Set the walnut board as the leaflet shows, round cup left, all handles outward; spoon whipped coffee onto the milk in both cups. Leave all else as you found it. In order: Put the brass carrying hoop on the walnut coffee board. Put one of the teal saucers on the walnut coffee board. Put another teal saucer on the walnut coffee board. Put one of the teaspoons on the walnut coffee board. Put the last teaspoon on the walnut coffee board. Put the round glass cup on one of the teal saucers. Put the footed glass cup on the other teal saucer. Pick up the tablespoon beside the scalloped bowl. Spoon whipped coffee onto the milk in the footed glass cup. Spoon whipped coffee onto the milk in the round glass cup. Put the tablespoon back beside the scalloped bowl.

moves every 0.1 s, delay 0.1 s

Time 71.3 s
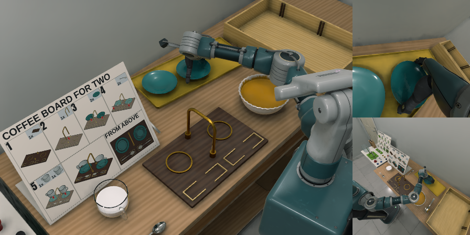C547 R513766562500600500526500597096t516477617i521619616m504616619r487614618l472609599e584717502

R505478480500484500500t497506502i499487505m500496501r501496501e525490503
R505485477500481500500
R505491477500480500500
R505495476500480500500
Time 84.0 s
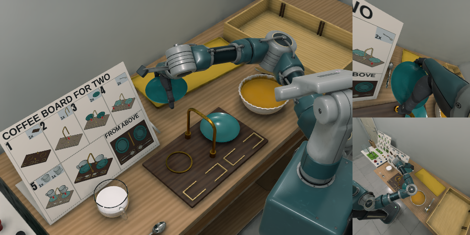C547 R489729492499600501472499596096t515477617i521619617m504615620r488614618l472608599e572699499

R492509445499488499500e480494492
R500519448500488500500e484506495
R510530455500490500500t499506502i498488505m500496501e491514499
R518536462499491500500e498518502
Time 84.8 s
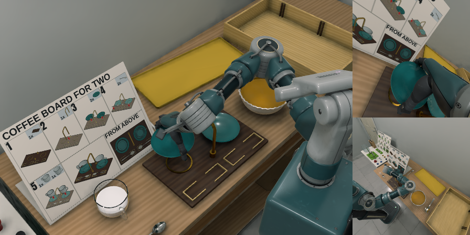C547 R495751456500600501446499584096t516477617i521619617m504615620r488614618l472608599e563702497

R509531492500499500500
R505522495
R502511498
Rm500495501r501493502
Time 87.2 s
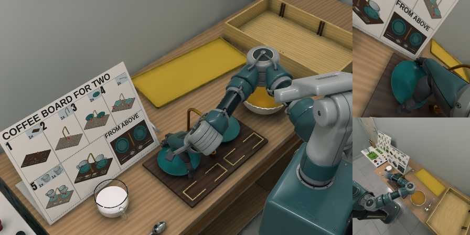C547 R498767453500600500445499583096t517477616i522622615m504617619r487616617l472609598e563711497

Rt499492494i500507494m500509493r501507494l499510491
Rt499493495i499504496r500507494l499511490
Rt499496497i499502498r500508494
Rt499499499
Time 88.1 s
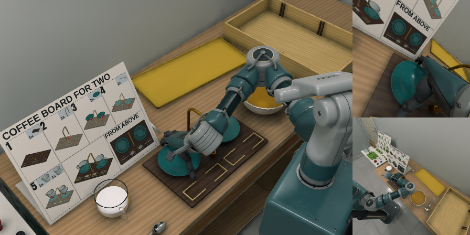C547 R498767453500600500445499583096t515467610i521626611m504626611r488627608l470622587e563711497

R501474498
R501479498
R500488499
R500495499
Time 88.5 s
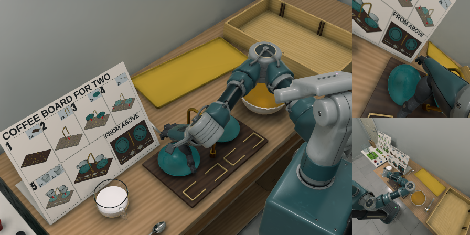C547 R498758453499600500445499583096t515467610i521626611m504626611r488627608l470622587e563706497

hold
hold
hold
Rt500502502i501497503m500499502r500498501
Rt500507506i501491508m501494505r499476508l501492507
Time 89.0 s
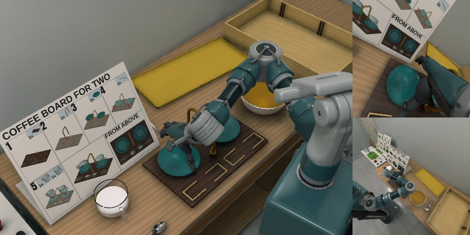C547 R498756453500600500445499583096t515467610i521626611m504626611r488627608l470622587e563706497

Rt501514510i502486511m502487510r500436499l503461519
Rt498518511i502485510m502484511r502422473l507427503
Rt501514507i502488506m502485509r503441455l507428470
Rt500508503i501492503l505456457
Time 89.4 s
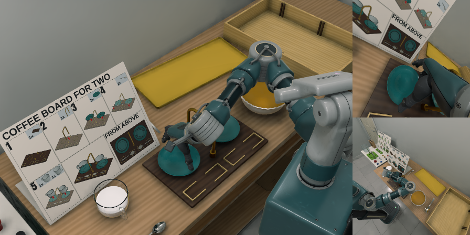C547 R498756453500600500445499583096t515483621i523611622m506613622r488553598l475565602e563706497

Rm500496502r501494480
R500500499r500499492l501499491
Rr500500498l501500498
Rr500500498l501500498
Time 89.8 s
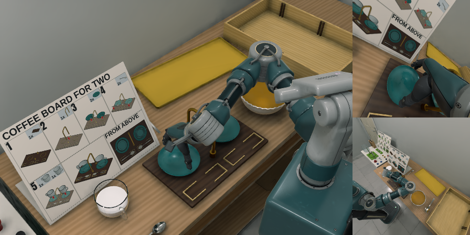C547 R498757453500600500445499583096t515488623i524606624m506607626r490540568l479538563e563706497

Rr500500498
Rl500500498
hold
Rl500500499
Rl500501499
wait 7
R499487503500497499500t500509502i500492502m500496500
R497474509500493499500t500515502i500486502m500491500
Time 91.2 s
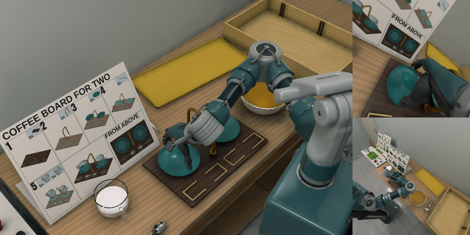C547 R498756453500600500444500583096t515488623i524605624m506607626r490540566l478539560e563706497

R495464518500488499500t500517501i500485501m500489500e526480507
R493463526500484498500t500512500i500489500m500489500
R491464532500481497500t500511500i500490500m500489500
R491469533500480497500t500512500i500489500m500488500
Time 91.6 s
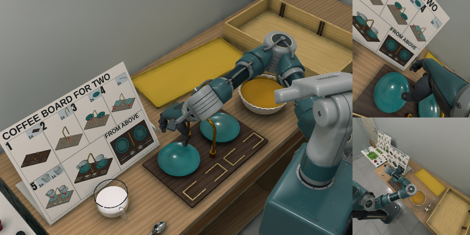C547 R496742462503600500430502572070t515506624i524588626m506594626r490540566l478539560e572699499

R492474534500480498500t500509500i500489500m500488500
R493477535500481498500i500490500m500488500
R494482536500481497500t500503500i500495500m500489500
R495488537500480497500i500497500m500494500
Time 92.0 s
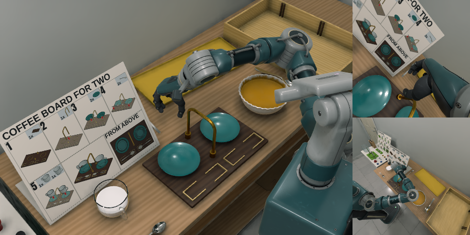C547 R493732476508600500413506550046t515516624i524575626m506579626r490540566l478539560e583698501

R496499540500480498500t500503500m500496500
R498509542500480498500t500499500i500498500m500499500
R498521541501481497500t500505499i500496499m500496499r500500499l500500499e509512502
R495529537501481497500t500502500i500499500m500500499r501500500l501500500e502511501
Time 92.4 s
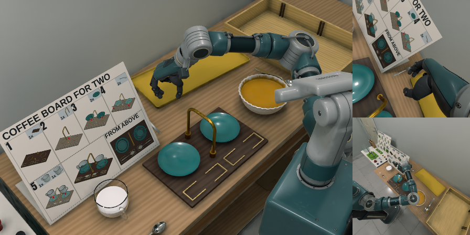C547 R492733493512599502403511523041t515518624i524573626m506574626r490540566l478539560e589701502

R491533530501480497500i500501500r500500501
R487532522500480498500m500502500r500500501
R483527515500480498500
R480521510500481497500
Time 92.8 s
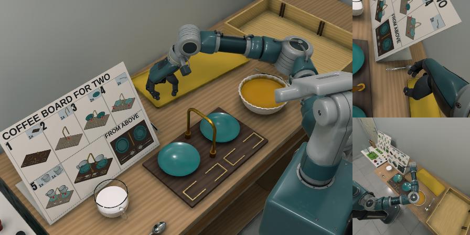C547 R488746506516599505401516495038t515520624i524573626m506573625r490540566l479539560e586706503

R477516506501480497500
R476514504501480498500
R476513503500480498500
R475512502500481497500
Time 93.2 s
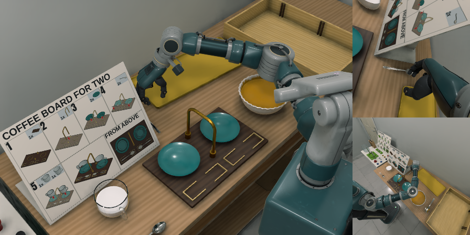C547 R480752509518598509406519471039t515520624i524573626m506574625r490540566l479539560e573710500

R474512500500481497500
R475513499500482497500
R481515499501486498500
R488514498501490499500
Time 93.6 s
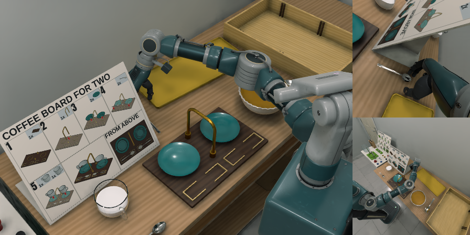C547 R468758510519597513420523445039t515520624i524573626m506574625r490540566l479539560e555712493

R495509499
hold
hold
R501499498
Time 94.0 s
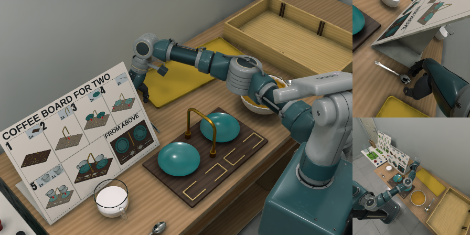C547 R466762510519597515424524440039t515520624i524573626m506574625r490540566l479539560e549713490

hold
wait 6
R501506497501499499500
R500513496
R500517496
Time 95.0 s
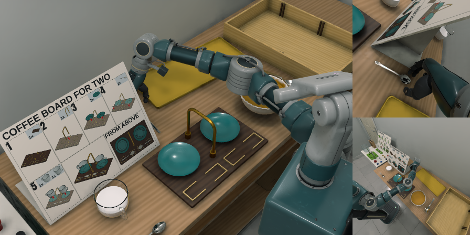C547 R466762510519597516424525440039t515520624i524573626m506574625r490540566l479539560e549713490

R500513498
R501507499
hold
R501502499
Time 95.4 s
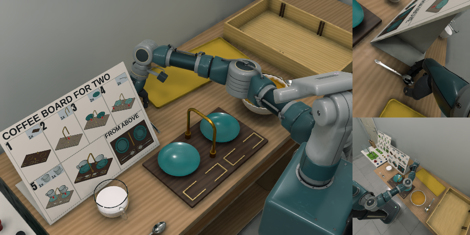C547 R465767510519597516424525439038t515520624i524573625m506574625r490540566l479539560e548716489

hold
Rt500503500i500498500m500498500
Rt500505500i500495500m500496500
Rt500505500
Rt500505500i500496500m500496500
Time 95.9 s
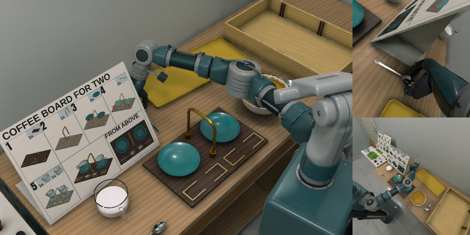C547 R465768509519597516424525439032t515523624i524570625m506571625r490540566l479539560e548716489

Rt500504500i500496500m500496500
Rt499504500i500496500m500496500
Rt499504500i500496500m500496500
Rt500504500i500496500m500496500
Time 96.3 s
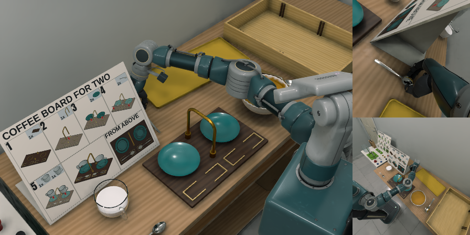C547 R465768510519597516424525439022t515528624i524564625m506566625r490540566l479539560e548716489

Rt500504500i500496500m500496500
Rt500505500i500496500m500496500
Rt500505500i500496500m500496500
Rt500505500i500496500m500496500
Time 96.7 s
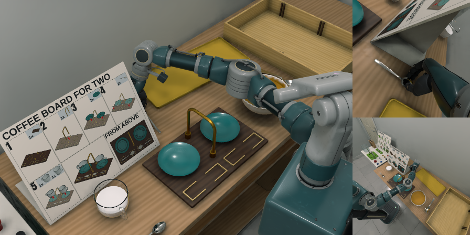C547 R466768510519597516424525439012t515533624i524560625m506561625r490540566l479539560e548716489

Rt500505500i500496500m500496500
Rt500505500i500495500m500496500
Rt500505500i500495500m500496500
Rt500505500i500495500m500496500
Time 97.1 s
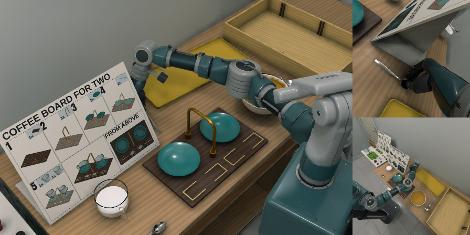C547 R466768510519597516425525439002t515539625i524555626m506557625r490540566l479539560e548716489

Rt500500499i500501500m500496501
Rt500504499i499498500m500500499
Rt501508497i499496498m500498498r500500498l500500498
Rt501511497i499494498r500500497
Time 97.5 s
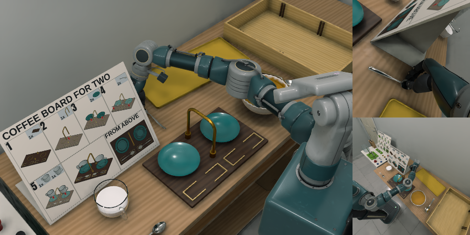C547 R466768510519597516424525439000t515540625i524554626m506555625r490540566l479539560e548716489

Rm500497499l500500497
Rm500496498r500500497
Rr500500497l501500497
Rr500500497
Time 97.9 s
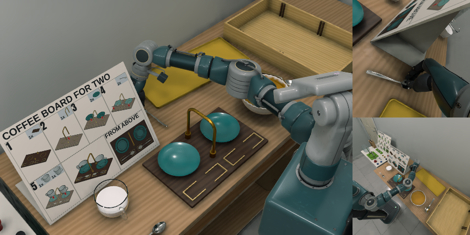C547 R466768510519597516424525439000t515542624i525553626m506555625r490540563l479539557e548716489

Rr500500497l501501498
R501497498r500500497l500500498
R505488498500498500500e502492502
R511477499500496500500r500501497l500500498
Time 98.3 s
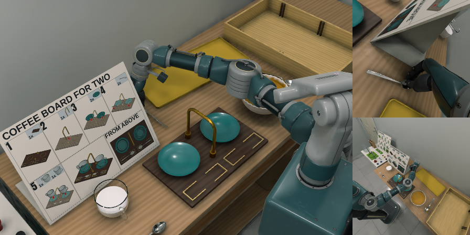C547 R466767510519597516425525439000t515542624i525553626m506555625r490540559l479540554e548716489

R524470501500491501500
R537470501499485500500
R546475501499482500500r499501499l500501499
R549481499499481500500
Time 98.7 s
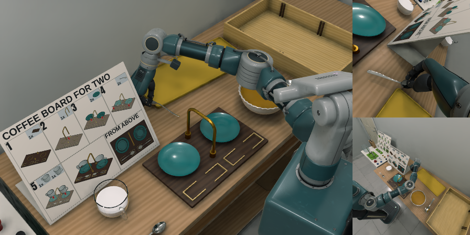C547 R477756510516597518435525428000t515542624i525553626m506555625r490541557l479540552e557712494

R550486497499480500500
R550488495498480500500r500502499l500501499e539497512
R551488493498480499500
R552487491499480499500
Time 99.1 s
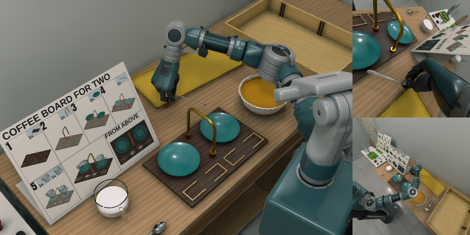C547 R497751510510597521457523413000t515542624i525553626m506555625r490542556l478541551e574711501

R552487486499480499500
R552487482498480499500
R551487477498480499500e540497502
R549488473498481500500e539496500
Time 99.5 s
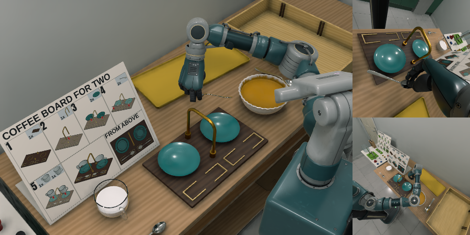C547 R518746504505598521484522404000t515542624i525553626m506555625r490543556l478542551e591710503

R544490467498481500500e534498499
R540493463498480499500e528500497
R533497460498480499500
R528500458498480499500
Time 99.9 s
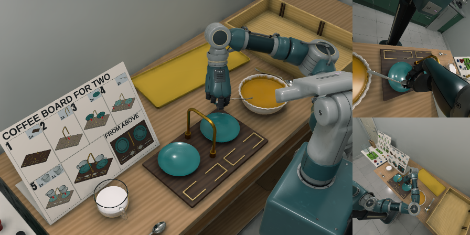C547 R535742491499598520511520403000t515542624i525553626m506555625r490543556l478542551e606709502

R522505457498480499500
R518509456498480499500
R513513455498480500500
R510517454498481500500
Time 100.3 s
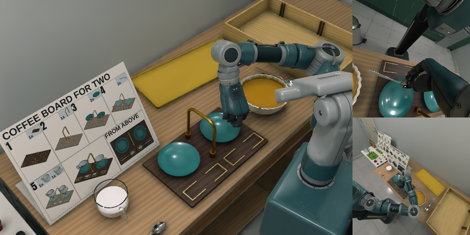C547 R543745473494598517538518409000t515542624i525553626m506555625r490543556l478542551e610710502

R508522456498482500500
R506526461498483499500e485507502
R503526472499488500500
R501521484499493500500
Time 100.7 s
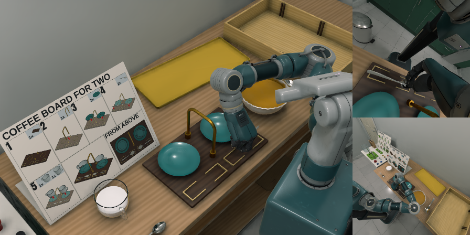C547 R546755457491599513560516421000t515542624i525553626m506555625r490543556l478542551e604713502

R501512493
hold
hold
hold
Rt502509497i498495498
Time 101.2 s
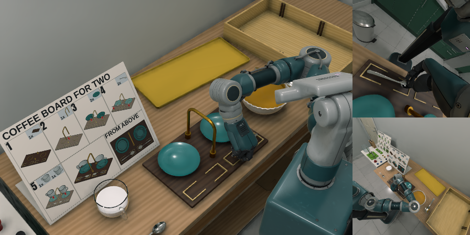C547 R546759454490599512563515423000t515542624i524553626m506555625r490543556l478542551e602715502

hold
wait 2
R500500498
R499501499
hold
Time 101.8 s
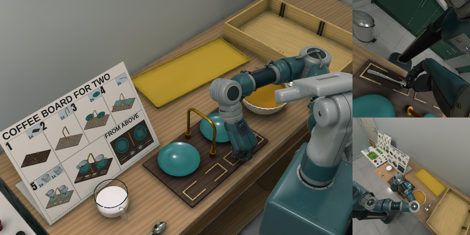C547 R546759454490599512562515423000t515542624i524553626m506555625r490543556l478542551e602715502

R500500499
hold
hold
R499502499501504500500
R497505501502508500500
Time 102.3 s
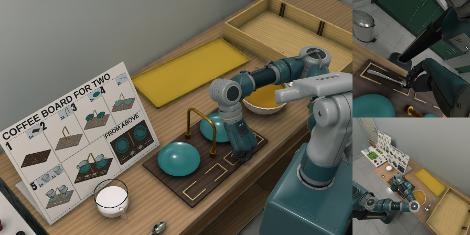C547 R546760455490599512562515423000t515542624i524553626m506555625r490543556l478542551e602715502

R497507501502509500500
R498508501501507500500
R499509500500504500500
R499509499
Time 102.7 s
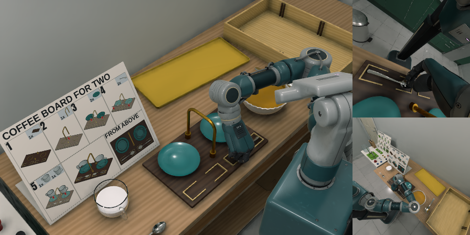C547 R545763456492599515553517417000t515542624i524553626m506555625r490543556l478542551e603716502

R500506499
hold
hold
Rt501506498i499497499m500497499
Rt500502500i500499500m500499500
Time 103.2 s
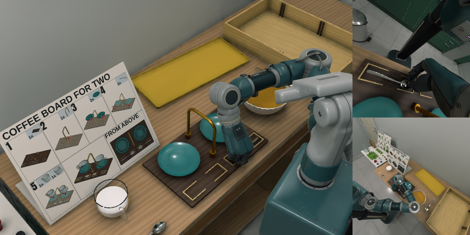C547 R545765456492599514553517417000t515542624i524553625m506555625r490543556l478542551e604717502

Rt500499500i500501500m500501500
Rt500499500i500502500m500501500
Rt500499500i500503500m500502500
Rt500498500i500503500m500503500
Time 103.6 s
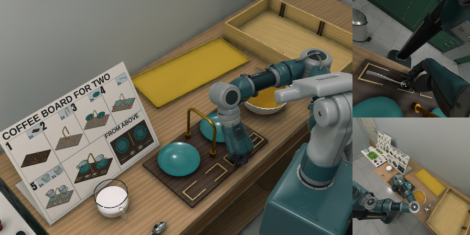C547 R545765456492599514553517417000t515540625i523553625m507556625r490543556l478542551e604717502

Rt501493499i500508500m500506500r500499501l500499501
Rt501490499i501512500m500509500r500499502
Rt500492500i501513501m500509501r500498506l501498505
Rt500496500i501512501m500508501r500499504l501499504
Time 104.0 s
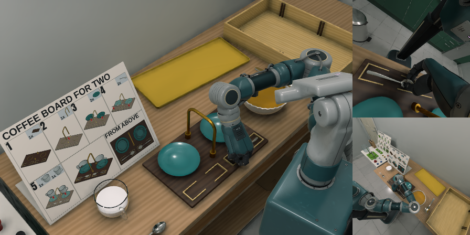C547 R545765456492599514553517417013t515532624i523559624m506562624r490542557l478541552e604717502

Ri500503500m500507501r500497505l501499506
Ri500498500m500507502r500498503
Ri500496500r500499503l500499504
Rr500500502l500500502
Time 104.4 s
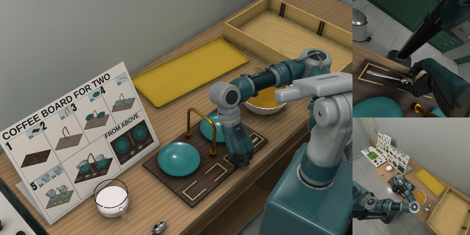C547 R545765456492599514553516417021t515530624i524566625m506568625r490539563l479539558e604717502

Rm500497500
Rm500494499r500501501
R500498498t500495500i500505500m500499499r500501501
R498489494t499488500i500510501m500506500r500501501
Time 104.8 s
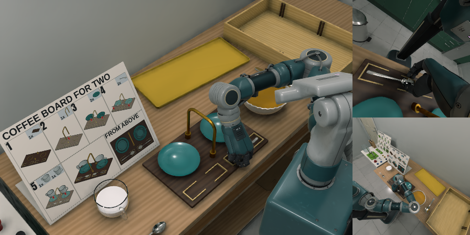C547 R545765456492599514553517417020t515530624i524564625m506566625r490540565l478539560e604717502

R494479489t500490500
R485478476501499501500t500494500i500505500m500505500
R476484464t500499500
R470493456500498500500e443499497
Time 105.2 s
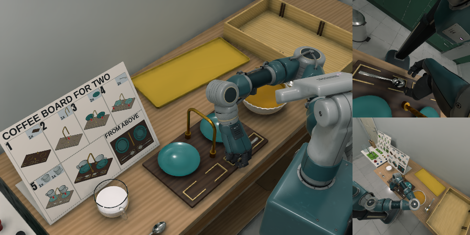C547 R540758449491598515553518417038t515520624i524573626m506573625r490540566l479539560e598716503

R467500455500498500500e441500493
R466504455500497501500
R465504456500497501500
R463503459501497501500
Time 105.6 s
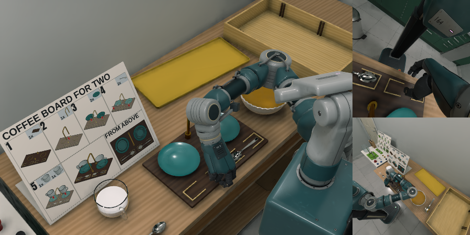C547 R526758432490598516556519419038t515520624i524573625m506573625r490540566l479539560e572716500

R461502461501496502500
R459500463501495502500e450496473
R458499465501495502500
R457498466501496502500
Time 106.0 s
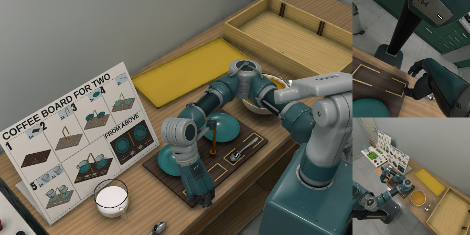C547 R509759416488598517561521423038t515520624i524573625m506573625r490540566l479539560e549716489

R457497466501495502500
R458500466501495502500
R462503467501496502500e468498463
R472509475500497502500e479501473
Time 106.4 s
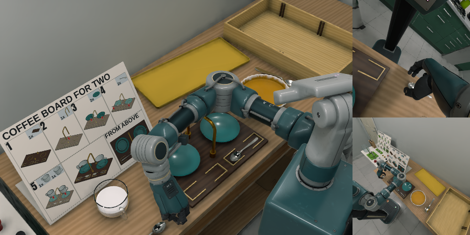C547 R491758403485597518565523428038t515520624i524573625m506573625r490540566l479539560e531715474

R483513485500498502500
R493511494
hold
hold
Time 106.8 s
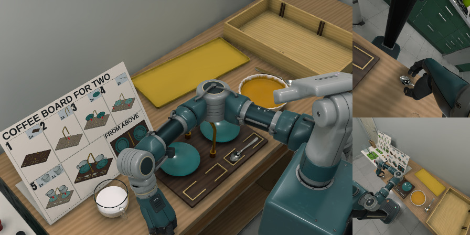C547 R485762397484597518566524429038t515520624i524573625m506573625r490540566l479539560e524716466

hold
hold
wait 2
Re500493501
R501500498e498481502
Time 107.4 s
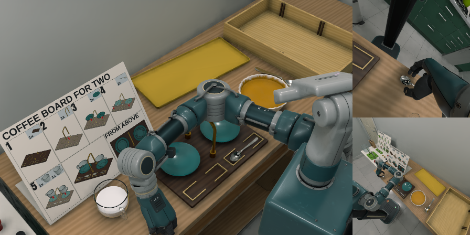C547 R485762397483597518566524429038t515520624i524573625m506573625r490540566l479539560e524716466

hold
hold
hold
Re499464497
